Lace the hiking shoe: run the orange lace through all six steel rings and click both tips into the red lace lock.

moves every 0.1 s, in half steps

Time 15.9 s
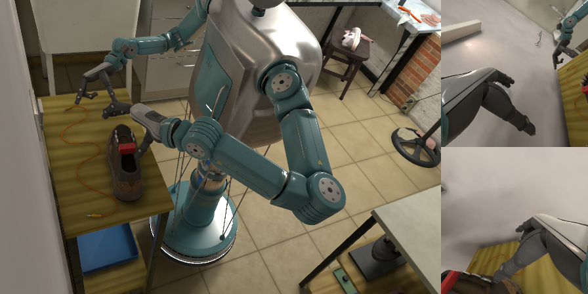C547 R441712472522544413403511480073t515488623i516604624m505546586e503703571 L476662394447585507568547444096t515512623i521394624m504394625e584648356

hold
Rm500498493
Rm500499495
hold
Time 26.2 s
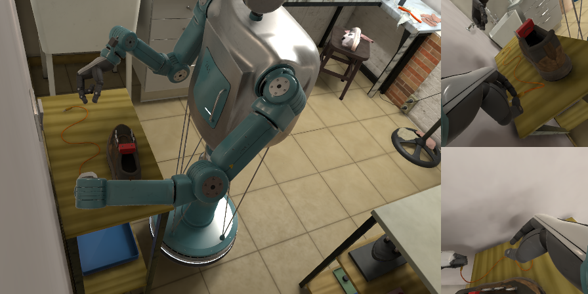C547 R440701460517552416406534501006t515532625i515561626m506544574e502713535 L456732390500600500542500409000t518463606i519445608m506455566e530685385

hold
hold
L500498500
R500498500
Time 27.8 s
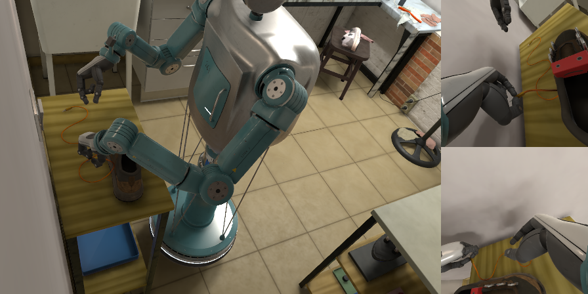C547 R441700458520556420408538503006t515532625i515561626m506544574e493709540 L450718415489599488580502440000t518463606i519445608m506455566e538696392

R504494494507498495500 L486466562495466510500
R504494494507498495500e482490496 L486466562493466509500
R504494494505500496500 L486466562493464509500e470504541
R502496495506500498500e482490498 L484464563495464510500e463490528
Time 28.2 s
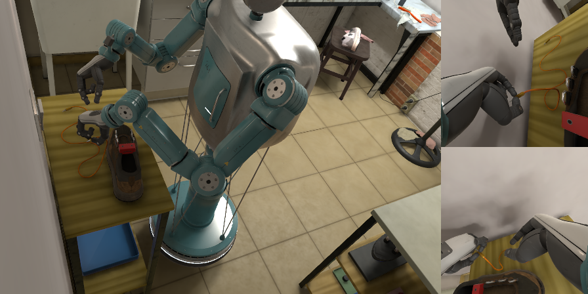C547 R442699457523559423409541504006t515532625i515561626m506544574e489706539 L447711428486597480593505462000t518463606i519445608m506455566e533698400

R502496495506498498500e480488503 L486466560495466510500e458480519
R503496497505498496500e479486506 L486468556495468508500e454474521
R503496497503500497500e482488504 L487472552495470508500e456474524
Re488492502 L489478540496476506500e465482527
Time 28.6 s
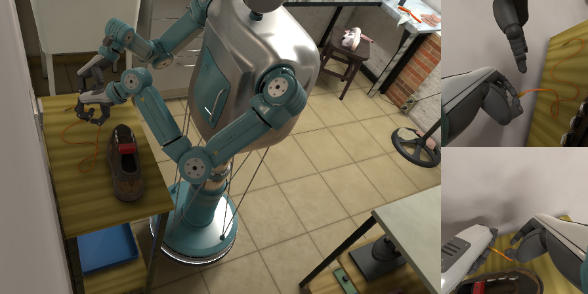C547 R443698457524561425410542505006t515532625i515561626m506544574e485704540 L444704439485595473598511484000t518463606i519445608m506455566e525694405

R501498497502500499500 L493484528498484505500
L497492514499492503500
hold
L500500500
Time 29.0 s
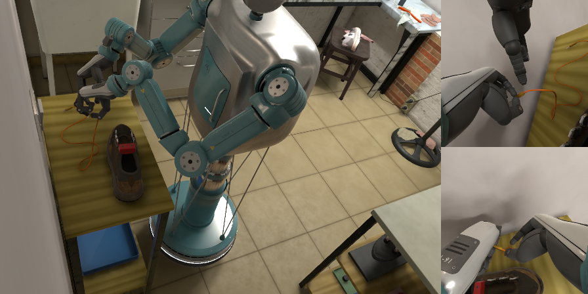C547 R443698456525562425410543505006t515532625i515561626m506544574e484704540 L443703442486595472599512489000t518463606i519445608m506455566e522692409

hold
hold
Li500504498
hold
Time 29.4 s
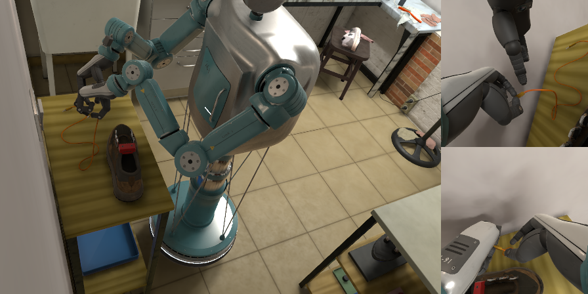C547 R443698456525562425410543505006t515532625i515561626m506544574e484704540 L443703442486595472599512489000t518463606i519445608m506455566e522692409

Lt501498500
hold
hold
hold
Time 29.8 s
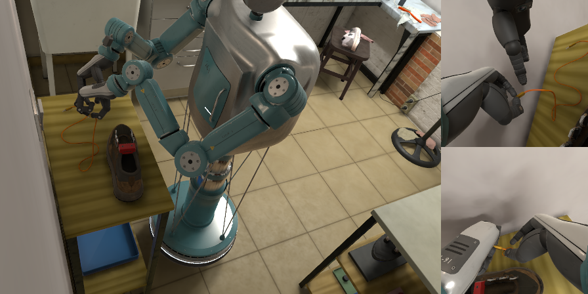C547 R443698456525562425410543505006t515532625i515561626m506544574e484704540 L443703442486595472599512489000t519464607i519446608m506455566e522692409

hold
hold
R500506489494494506500
R499514479488488513500
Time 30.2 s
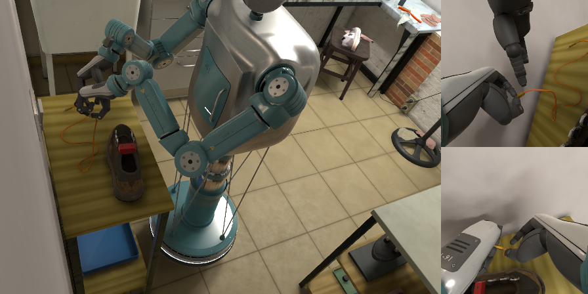C547 R443698455525560424408540502006t515532625i515561626m506544574e485704540 L443703442486595472599512489000t519464607i519446608m506455566e522692409

R501520472485486516500
R502522471486486514500
R504518475491490510500
R505514483
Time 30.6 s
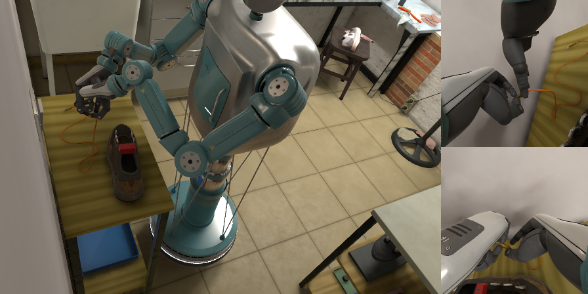C547 R443702449527556422406532491006t515532625i515561626m506544574e489706541 L443703442486595472599512489000t519464607i519446608m506455566e522692409

R503508490
hold
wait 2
Rt500507500i500495500
hold
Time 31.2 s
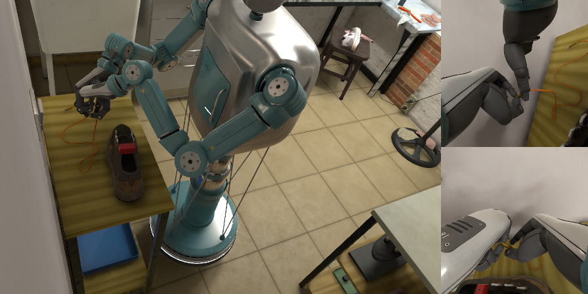C547 R443703449526556422406532491004t515533625i515561626m506544574e489707541 L443703442486595472599512489000t519464607i519446608m506455566e522692409

Rt500507500i501494500
Ri501494500
Rt501503499i501497499 Lt499497499
Rt501507497i501493497m500500498
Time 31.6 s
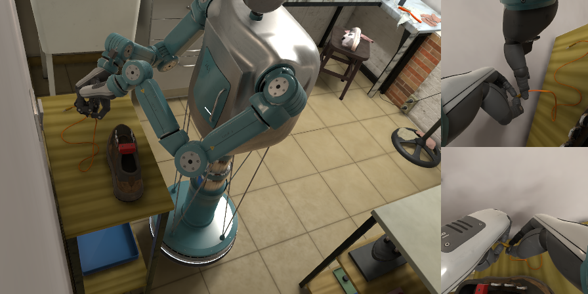C547 R443703449526556422406532491000t515538625i516557627m506544574e489707541 L443703442486595472599512489000t519464607i519446608m506455566e522692409

Rt501512496i501490496m500500497
Rt501513496i502489496m500500497
Ri502489496m500500497
Rm500500497
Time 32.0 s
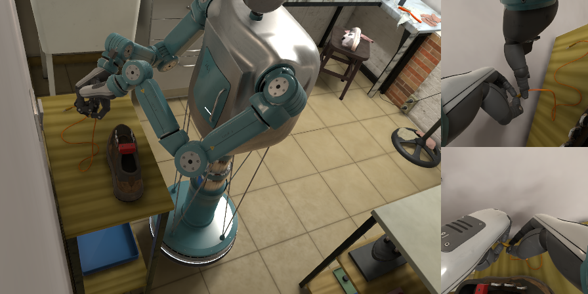C547 R443703449526556422406532491000t515539625i516556626m506544570e489707541 L443703442486595472599512489000t518463607i519446608m506455566e522692409

Ri502488496m500500497
Rm500500497
Rt501512496m500500497
Rm500500497
Rt501513496m500500497 Lt500499499i501502499
Lt500499500i500501500
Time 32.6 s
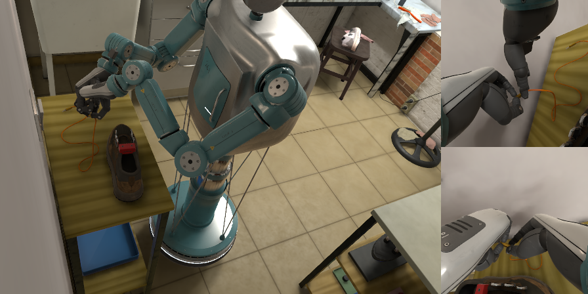C547 R443703449526556422406532491000t515539625i517556626m506544564e489707541 L443703442486595472599512489000t518464607i519445608m506455566e522692409

Lt500501500i500499500
Ri501487495m500501499 Lt500502500i500498500
Lt500503500i500497500
Lt500503500i499496500
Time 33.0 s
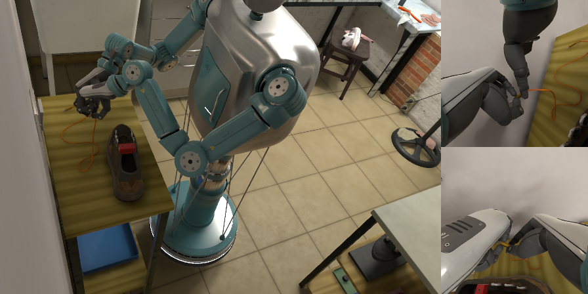C547 R443703449526556422406532491000t515539625i516556626m507545563e489707541 L443703442486595472599512489001t518466607i519443608m506455566e522692409

Lt500508500i499491500m500501504
Lt500506500i499492500m500500506
Lm500500506
Lm500500504
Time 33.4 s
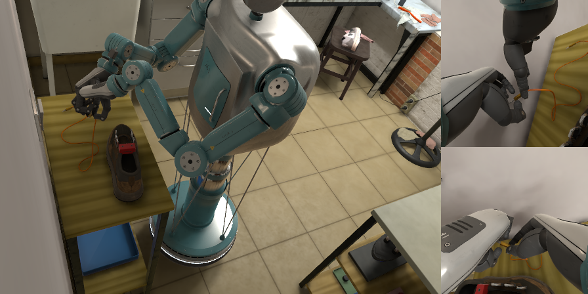C547 R443703449526556422406532491000t515539625i516556626m507545563e489707541 L443703442486595472599512489012t518472607i518434608m506456572e522692409

L502492499m500501503
L503478501
L504464501e485482495
L504456494e481470481
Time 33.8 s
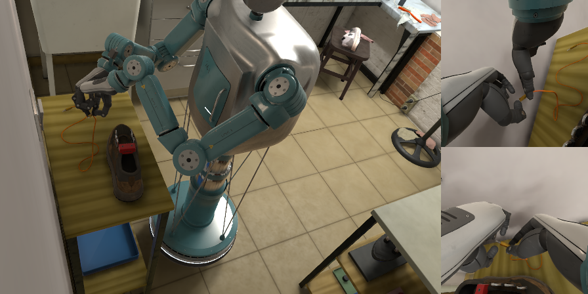C547 R443703449526556422406532491000t515539625i516556626m507545563e489707541 L444697442485595472599512489011t518472607i518434608m506457574e520691408

L503462490e483470476
L502480493e490482484
hold
hold
hold
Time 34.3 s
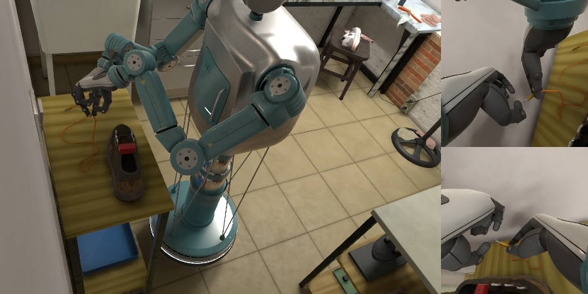C547 R443703449526556422406532491000t515539625i516556626m507545563e489707541 L444694441486595472599512489011t518472607i518434608m506457574e518687405

Lt500502503i499497505
Lt500511512i497486514
Lt500524517i497471516
Lt500532513i499468509
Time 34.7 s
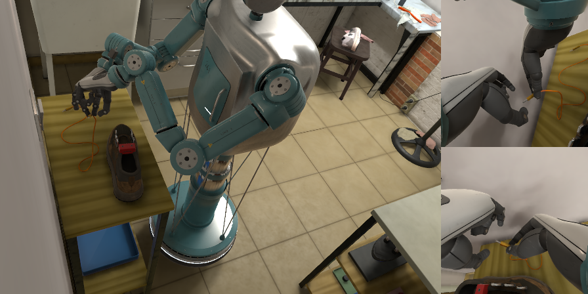C547 R443703449526556422406532491000t515539625i516556626m507545563e489707541 L444694441486595472599512489041t518490622i514410625m506457574e518687405

Lt498528504i501480502
Lt497516498i501490498
hold
Lt499503499
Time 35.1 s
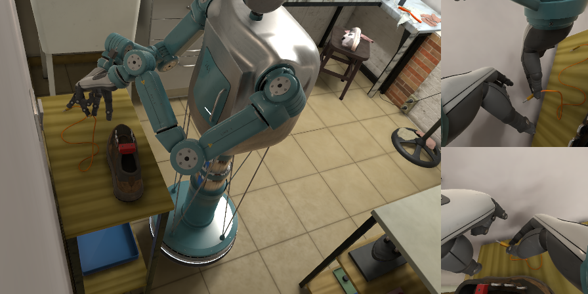C547 R443703449526556422406532491000t515539625i516556626m507545563e489707541 L444694441486595472599512489070t515512623i515397625m506457574e518687405

hold
hold
R482504498503498509500 L499496498499508496500t500489502i500505501e495486485
R462508495509494518500 L498490494497516492500t500484502i500511501e490470472
R444512492511490526500 L499488492498520488500t500484501i500510500e487458464
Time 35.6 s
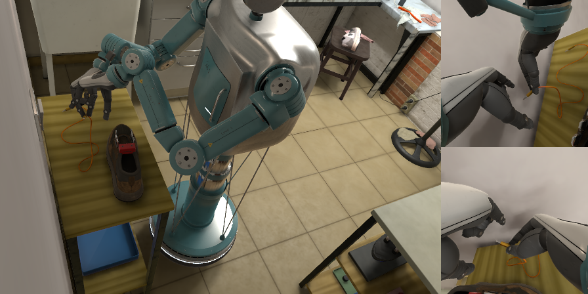C547 R438704448524562425404524489000t515539625i516556626m507545563e487706541 L444692440487595471598508482053t516500625i515407627m506457574e517684402

R435514491513488531500 L499486492497522486500t500489500i500507499e489454464
R438514493512486532500 L500486494497524486500t500490500i500507499e488454466
R447512496512482532500 L500486494497524486500t500487500i500511500e489456470
R463512498508476529500 L499488492497524486500t500488500i500511500e491464480
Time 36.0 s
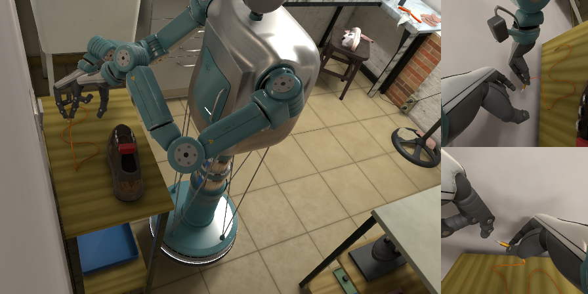C547 R426708447517572433402503478000t515539625i516556626m507545563e480701541 L444690438492595471594498465033t516486625i515418626m506457574e514675395

R477510500502472525500 L500486494497524486500t500490500i500512500
R489510504499470522500 L500486494498522488500t500492500i500512500
R498508505499468520500 L498486494498524488500t500491500i500512500
R505506507498466518500 L498488494497524486500t500490500i500511500
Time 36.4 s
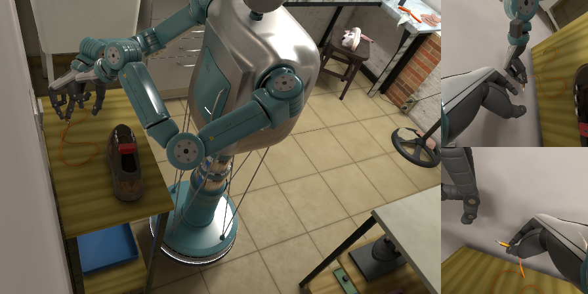C547 R424710448520576438410489457000t515539625i516556626m507545563e476697546 L444687437495595470586488450015t516475625i515433626m507457574e513670394

R508506505497466516500 L501488496495524487500t500496500i500506500e489468493
R511504507497464514500 L502490495495524487500t500495500i500504500e491462488
R513504508496464512500 L502490495495522487500t500497499i501505499e493466492
R515504507496464512500 L504494499498522488500t500498500i500501500
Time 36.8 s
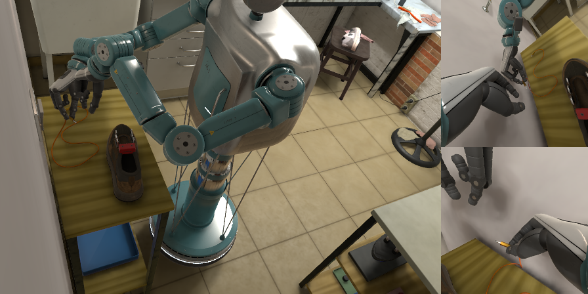C547 R427711450528576442426479436000t515539625i516556626m507545563e473694550 L445685436499594467575479437005t516469624i516439625m507457574e511663392

R517504507496464512500 L507498502496524489500t500499500
R517504507495462510500 L510502503496524489500
R520504508495462510500 L510506505496524489500
R522502507495462510500 L514512510494524489500
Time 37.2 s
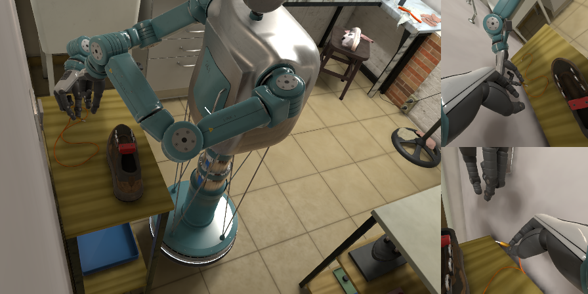C547 R431712451537577448447472420000t515539625i516556626m507545563e471692550 L447686437500593464560471426006t516469625i516438626m507457574e510661393

R522502507495464510500 L520520514495526491500e497492499
R522502507495464510500 L526532520495526491500e502494493
R523502505495462510500 L532542525494524494500e505508496
R523502505495462510500 L537552531495520498500e508526499
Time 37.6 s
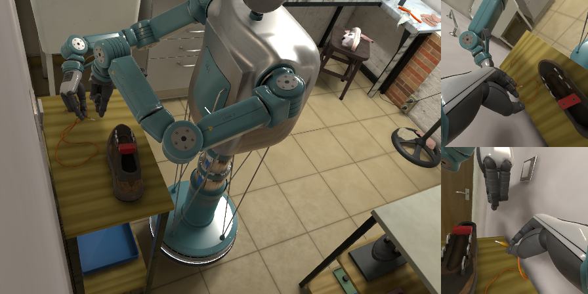C547 R436712453544579456472466410000t515539625i516556626m507545563e470691546 L453693441498592460544465418006t516469625i516438626m507457574e510661393

R524504506495462510500 L538556535496518499500
R524506506495464510500 L537556533496516501500
R525506504497464510500 L536552534496514501500
R525508504497464510500 L532548529496512501500
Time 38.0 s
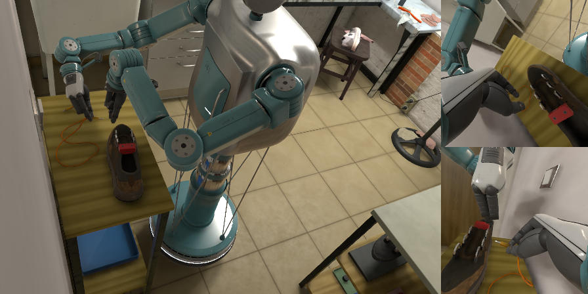C547 R441713454548581466499462408000t515539625i516556626m507545563e468689541 L460704448493590458536463414006t516469625i516438626m507457574e512668393

R527510503497464510500 L527542527498510501500
R525518499497468510500 L523534522498508501500
R523524494496472508500 L519528517498506501500
R516526490 L513520512498506501500
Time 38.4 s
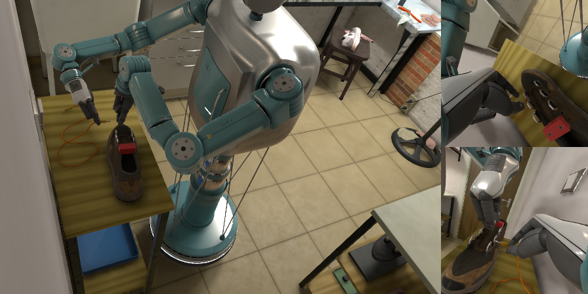C547 R446717454550583474521460411000t515539625i516556626m507545563e466687535 L464711452490590457531461413006t516469625i516438626m507457574e514672394

R507524489501494502500 L509516507
R502516493
L501502502
hold
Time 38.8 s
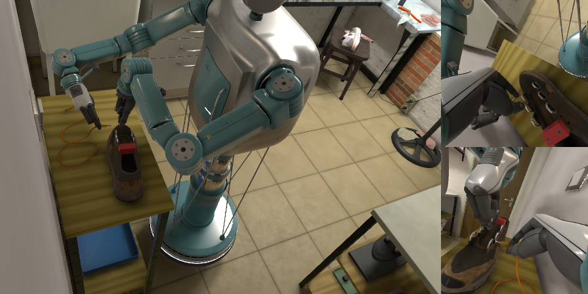C547 R447720453550583475523460411000t515539625i516556626m507545563e467687532 L465712453489589456530461413006t516469625i516438626m507457574e514673395

hold
hold
hold
R503508497499502498500 L503506503
R506514494 L505512507
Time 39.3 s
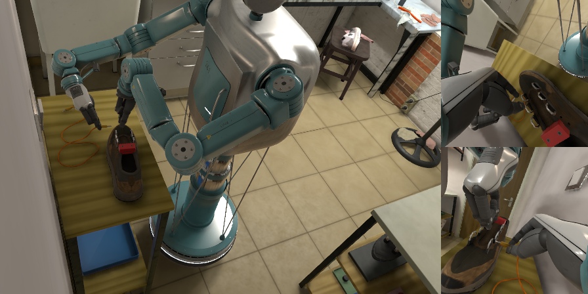C547 R447721453550583475521460411000t515539625i516556626m507545563e467687532 L465713453490589457530461413006t516469625i516438626m507457574e514673395

R507518491501502497500 L507518512500498500500
R507518489502502499500 L507524514501496502500
R507518491500504500500 L507528514
R511516494499504498500 L507528512500498500500
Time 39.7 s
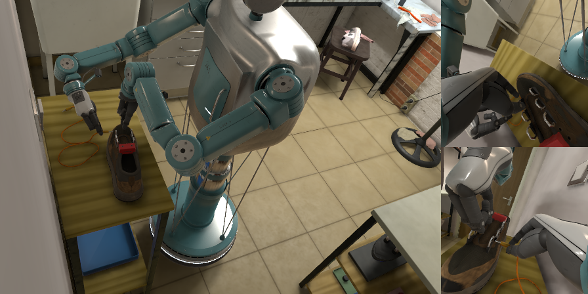C547 R449725450550583474519460410000t515539625i516556626m507545563e468689531 L467718456490589457532462413006t516469625i516438626m507457574e515676396

R515512499 L501524508500498500500
R520506501 L497524503
R521502505 L494518496
R522502507 L495514493
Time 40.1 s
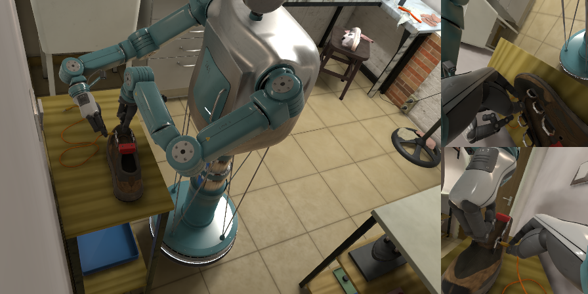C547 R453726451551582474519460410000t515539625i516556626m507545563e471692533 L466722456490589456533461414006t516469625i516438626m507457574e515678397

R520500508 L493512492
R520500508e506506521 L492514490
R519498506 L492512490
R517500505 L494510494
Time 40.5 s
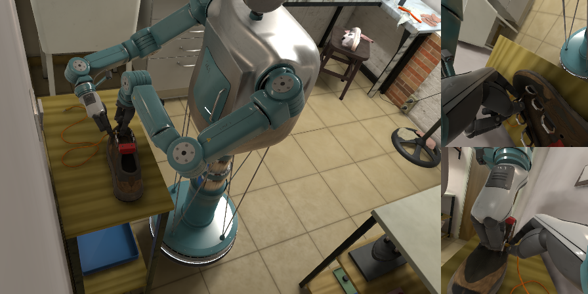C547 R457726452551582474519460410000t515539625i516556626m507545563e472693537 L465725455490589456532462414006t516469625i516438626m507457574e516679397

L496508495
hold
L499502498
hold
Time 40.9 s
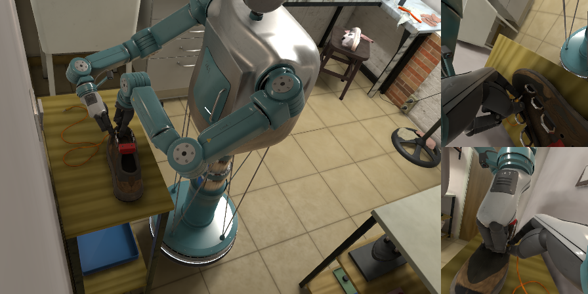C547 R458726453551582474519460410000t515539625i516556626m507545563e473694538 L464726454490589456533462414006t516469625i516438626m507457574e517679397

hold
Lt499497500i500503500
Lt499494500i500506500
Li501506500
Lt500494500i501507500
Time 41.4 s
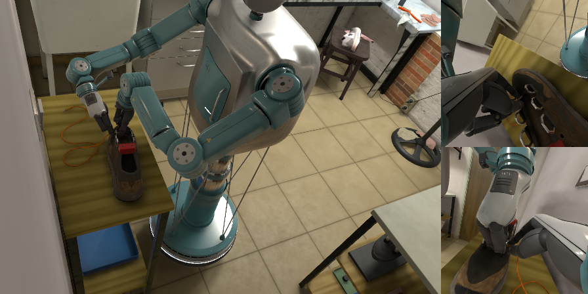C547 R458726453551582474519460410000t515539625i516556626m507545563e473694538 L464726454490589456533462414000t515464625i516443626m507457574e517679397

hold
Lt501496498i501506498
Lt501492497i501509496m500500497
Lt501490496i501509496
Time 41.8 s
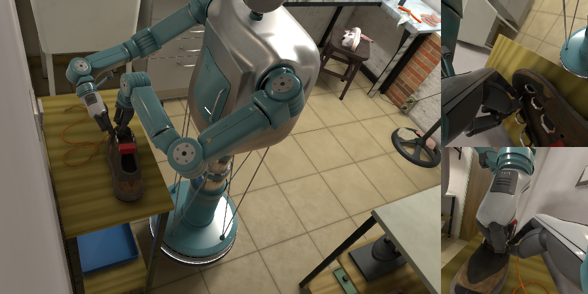C547 R458726453551582474519460410000t515539625i516556626m507545563e473694538 L464726454490589456533462414000t515463625i516445626m507457573e517679397

Lt501489497i502510497m500500497
Lm500500497
Lm500500497
hold
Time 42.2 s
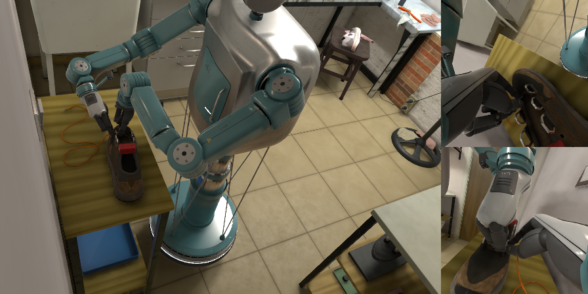C547 R458726453551582474519460410000t515539625i516556626m507545563e473694538 L464726454490589456533462414000t515462625i517445626m507457569e517679397

Li501511496m500500497
hold
Ri502487496 Lm500500497
Rt502510496i502490496m500500501
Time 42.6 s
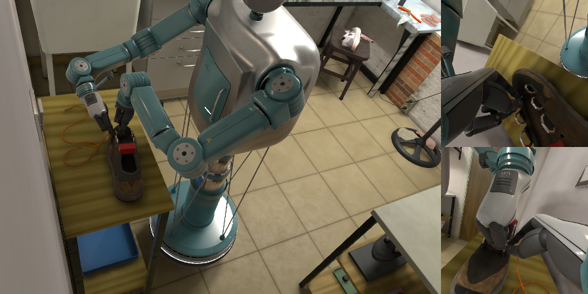C547 R458726453551582474519460410000t515539625i516556626m507545563e473694538 L464726454490589456533462414000t515463625i516445626m507457566e517679397

Rt501502498i501497498m500499505 Lm500499497
Rt500495499i499504499m500499509
Rt500493500i499506500m500499505
Rt500493500i499506500m500500502
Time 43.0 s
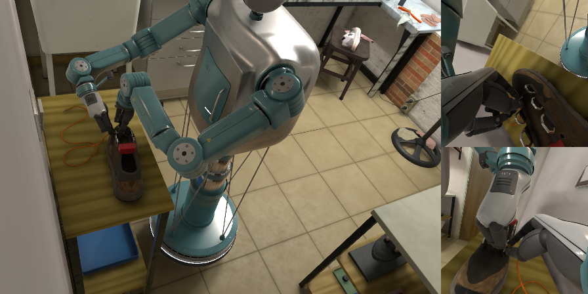C547 R458726453551582474519460410001t515535624i516559625m507544571e473694538 L464726454490589456533462414000t515463625i516445626m507456563e517679397

Rt500496500m500500502
Rt500499500i500501500
Rm500500502
Rm500500502
R500498500
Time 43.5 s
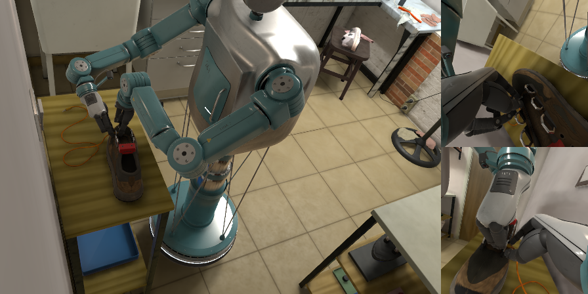C547 R458726453551582474519460410007t515531624i516562625m507544573e473694538 L464726454490589456533462414000t515463625i516445626m507456563e517679397

R499488504 L505500502
R496474512 L513500506
R500468517 L520500508500502500500
R507468521501498502500 L522498509499504498500
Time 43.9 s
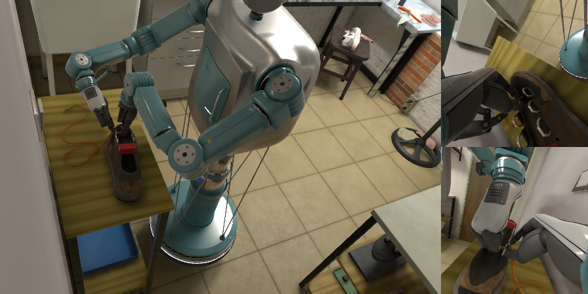C547 R457722455550582474519460410007t515531624i516562625m507544574e472693541 L467726455490589457532462413000t515463625i516445626m507456563e517680396

R519480517501496502500 L519498506
R529494511501494502500 L515498505
R530512500 L510500503500502500500
R520528491
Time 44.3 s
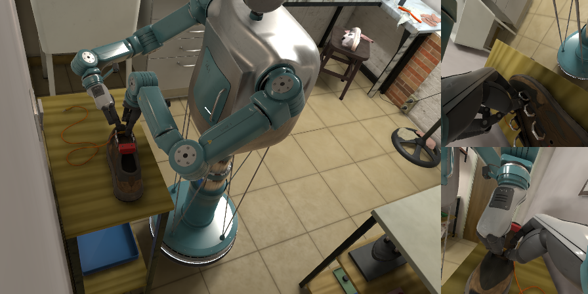C547 R463721457550583476522461411007t515531624i516562625m507544574e473695545 L470726456489589456530461413000t515463625i516445626m507456563e518680396

R510532486
R506528487
R504518492498500501500
hold
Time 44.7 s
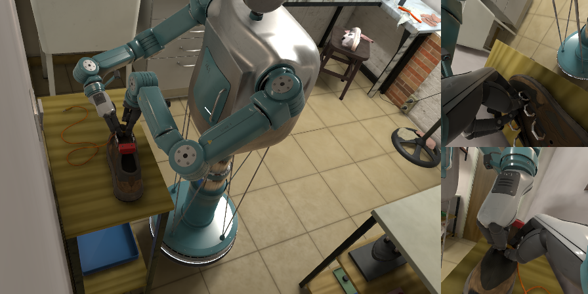C547 R464726454550583475522460411007t515531624i516562625m507544574e475696542 L470726456489589456530461413000t515463625i516445626m507456563e518680396

R499500498
hold
hold
Rt500504500i500497500
Rt500505500i500496500
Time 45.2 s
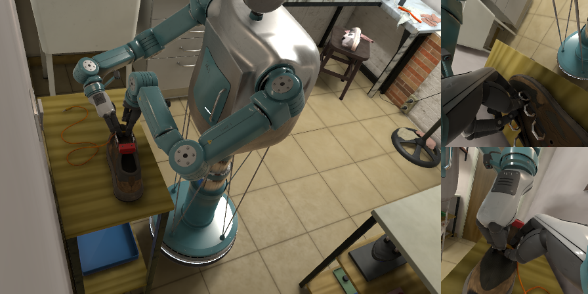C547 R464726454550583475522460411005t515532624i516561625m507544574e475696542 L470726456489589457530461413000t515463625i516445626m507456563e518680396

Ri500496500
Rt500504500i500496500
Rt500499500i500496500
Ri500495500
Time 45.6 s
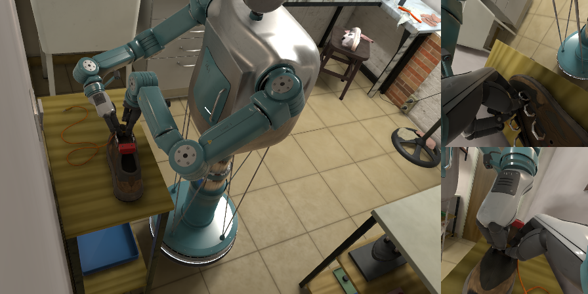C547 R464726454550583475522460411000t515536625i516557626m507544574e475696542 L470726456489589456530461413000t515463625i516445626m507456563e518680396

Ri501495500
Rt501505499i501497499
Rt501510498i501494497m500500498
Rt501514496i501491495m500500497
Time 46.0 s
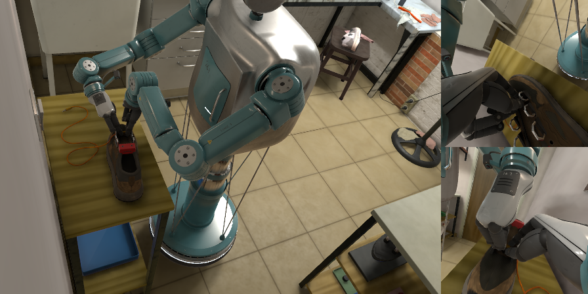C547 R464726454550583475522460411000t515536624i516554626m507544573e475696542 L470726456489589457530461413000t515463625i516445626m507456563e518680396

Rt501512496m500500497
Ri502490496m500500497
Rm500500497
Rm500500497
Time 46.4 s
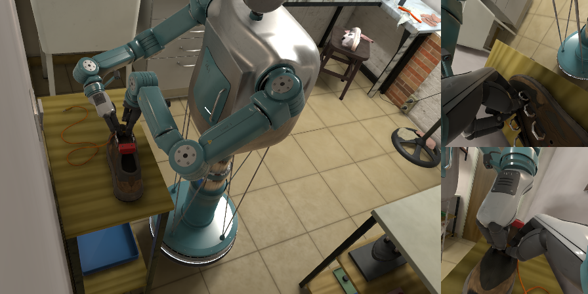C547 R464726454550583475522460411000t515537624i517555625m507544569e475696542 L470726456489589456530461413000t515463625i516445626m507456563e518680396

hold
Rm500500497 Lt502491497i501509497m500499499
Lt501496499i501504499
Rm500500497 Lt499500500i500499500m500501500
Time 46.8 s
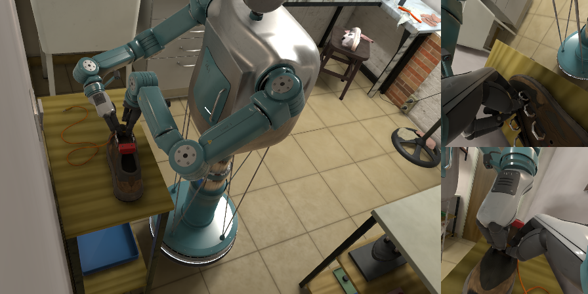C547 R464726454550583475522460411000t515537624i517555625m507544566e475696542 L470726456489589456530461413000t515463625i516445626m507455563e518680396

Lt500501500m500501501
Rm500501498 Lt500502500i500499500
Lt500502500i500498500
Lt500504500i499496500
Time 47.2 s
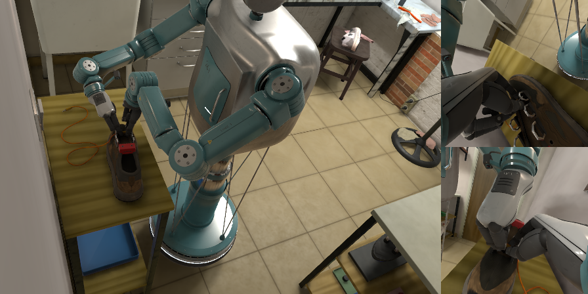C547 R464726454550583475522460411000t515537624i517555625m507545564e475696542 L470726456489589456530461413002t515466625i516443626m507456564e518680396

Lt500505499i499494499m500502503
Lt500502499i499496499m500501507
hold
hold
